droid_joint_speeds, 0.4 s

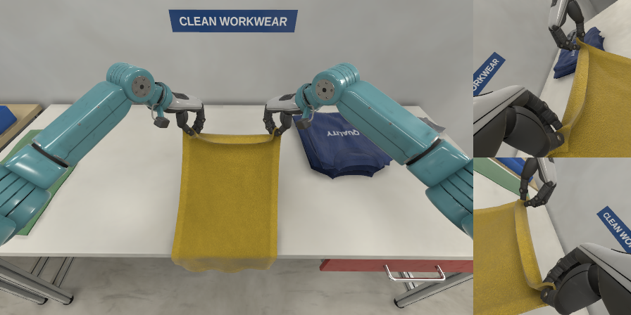R joints 67 25 -55 76 59 -63 -5, 617 -109 1044, 10 0 -100, 72 69 7, 1, tips 15 41 122, 21 57 124, 5 57 123. L joints 65 24 -49 75 59 -66 -11, 620 122 1045, 10 -1 -99, -71 70 -8, 2, tips 15 -39 123, 22 -56 125, 4 -57 125. Torso joints 389. Base. Head 0 46. Camera 123 0 1446, 70 0 -72, 0 -100 0

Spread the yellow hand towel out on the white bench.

[0.02, -0.11, 0.00, -0.26, -0.03, 0.12, -0.10, 1.00, 0.000, 0.000, 0.000, 0.000, 0.000, 0.000, 0.000, 0.000, 0.000, 0.02, -0.09, -0.01, -0.22, -0.06, 0.13, -0.05, 1.00, 0.000, 0.000, 0.000, 0.000, 0.000, 0.000, 0.000, 0.000, 0.000, 0.000, 0.000, 0.000, 0.000, 0.00, 0.00]
